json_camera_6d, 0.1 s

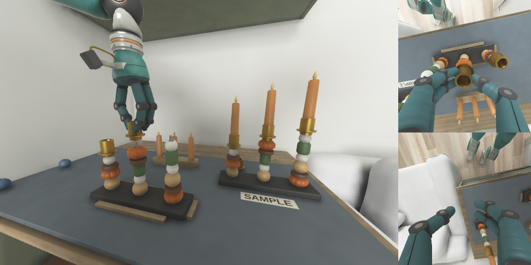R 254 -57 46, 1 98 19, -91 -7 41, 34, tips 0 -26 146, 12 25 147, -12 25 147. L -149 -19 305, 0 98 19, -87 -9 48, 20, tips 0 19 144, 12 -19 146, -12 -18 146. Base. Head 46 11. Camera 247, 0 -98 -19
{"right": {"position": [0.254, -0.057, 0.046], "rotation": [-0.416, 0.179, -0.892, -0.909, -0.070, 0.410], "gripper": 0.034, "thumb": [0.000, -0.026, 0.146], "index": [0.012, 0.025, 0.147], "middle": [-0.012, 0.025, 0.147]}, "left": {"position": [-0.149, -0.019, 0.305], "rotation": [-0.486, 0.161, -0.859, -0.874, -0.092, 0.477], "gripper": 0.020, "thumb": [0.000, 0.019, 0.144], "index": [0.012, -0.019, 0.146], "middle": [-0.012, -0.018, 0.146]}, "base": [0.000, 0.000, 0.000], "head": [0.800, 0.193]}

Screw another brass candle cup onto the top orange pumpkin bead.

{"right": {"position": [0.254, -0.057, 0.046], "rotation": [-0.416, 0.179, -0.892, -0.909, -0.070, 0.410], "gripper": 0.034, "thumb": [0.000, -0.026, 0.145], "index": [0.012, 0.025, 0.147], "middle": [-0.012, 0.025, 0.146]}, "left": {"position": [-0.149, -0.015, 0.306], "rotation": [-0.486, 0.161, -0.859, -0.874, -0.092, 0.477], "gripper": 0.006, "thumb": [0.000, 0.001, 0.137], "index": [0.012, -0.003, 0.140], "middle": [-0.012, -0.004, 0.141]}, "base": [0.000, 0.000, 0.000], "head": [0.800, 0.193]}
